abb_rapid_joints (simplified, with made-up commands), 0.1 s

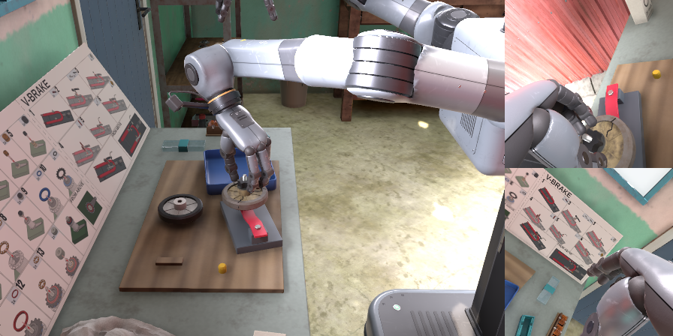R joints 84 71 -39 90 -103 96 -146, 575 -193 332, 0 0 -100, 100 0 0, 96, tips 17 -13 122, 29 106 123, 6 107 125, -18 107 121. L joints 102 39 -96 75 119 -114 -169, 571 147 98, -1 -1 -100, 75 -66 0, 34, tips 17 -21 124, 26 -72 125, 6 -72 124, -13 -40 67. Torso joints 470. Camera 522 952 581, 4 -87 -49, -100 -3 -1
T_ROB_R: MoveAbsJ [83.6,70.8,-39.1,89.6,-102.6,95.8,-145.5], v10, fine, tool0;
T_ROB_R: g_MoveTo 96.0;
T_ROB_R: Set_thumb [16.9,-12.7,121.9];
T_ROB_R: Set_index [29.1,106.0,123.5];
T_ROB_R: Set_middle [5.6,107.0,124.6];
T_ROB_R: Set_ring [-18.0,106.8,121.1];
T_ROB_L: MoveAbsJ [102.0,38.8,-95.9,74.8,119.2,-114.3,-168.7], v10, fine, tool0;
T_ROB_L: g_MoveTo 34.4;
T_ROB_L: Set_thumb [17.1,-21.2,123.5];
T_ROB_L: Set_index [25.8,-72.2,124.5];
T_ROB_L: Set_middle [5.6,-71.9,124.5];
T_ROB_L: Set_ring [-13.1,-40.3,66.6];
Set_torso [470.3];

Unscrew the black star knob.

T_ROB_L: MoveAbsJ [102.3,39.2,-96.1,76.5,117.7,-114.0,-170.2], v80, fine, tool0;
T_ROB_L: g_MoveTo 34.5;
T_ROB_L: Set_thumb [17.2,-21.3,123.5];
T_ROB_L: Set_index [26.1,-72.2,124.5];
T_ROB_L: Set_middle [5.6,-72.7,124.5];
T_ROB_L: Set_ring [-13.3,-40.3,66.7];
